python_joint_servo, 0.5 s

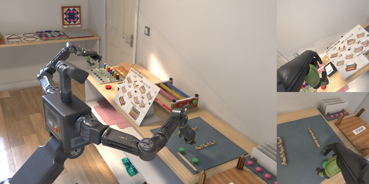R joints 81 65 -66 84 68 -84 88, 560 -436 892, 18 43 -89, 44 -84 -32, 49, tips 15 14 124, 24 78 125, 6 79 125, -10 41 66, -21 39 60. L joints 88 79 -37 109 90 -79 16, 440 358 1136, 40 -12 -91, -88 24 -42, 16, tips 17 -26 107, 17 -69 108, 6 -44 74, -10 -40 66, -22 -39 60. Torso joints 279. Base. Camera -571 -1271 1857, 59 67 -44, 77 -64 6
right.servo_j([1.412, 1.141, -1.161, 1.462, 1.194, -1.465, 1.532])
right.gripper.move(0.049)
right.move_thumb(0.015, 0.014, 0.124)
right.move_index(0.024, 0.078, 0.125)
right.move_middle(0.006, 0.079, 0.125)
right.move_ring(-0.010, 0.041, 0.066)
right.move_little(-0.021, 0.039, 0.060)
left.servo_j([1.534, 1.379, -0.646, 1.902, 1.576, -1.374, 0.285])
left.gripper.move(0.016)
left.move_thumb(0.017, -0.026, 0.107)
left.move_index(0.017, -0.069, 0.108)
left.move_middle(0.006, -0.044, 0.074)
left.move_ring(-0.010, -0.040, 0.066)
left.move_little(-0.022, -0.039, 0.060)
torso.move(0.279)
base.move(0.000, 0.000, 0.000)

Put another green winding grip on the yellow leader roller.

right.servo_j([1.424, 1.114, -1.290, 1.635, 0.891, -1.634, 1.426])
right.move_index(0.024, 0.079, 0.125)
left.move_little(-0.021, -0.039, 0.059)
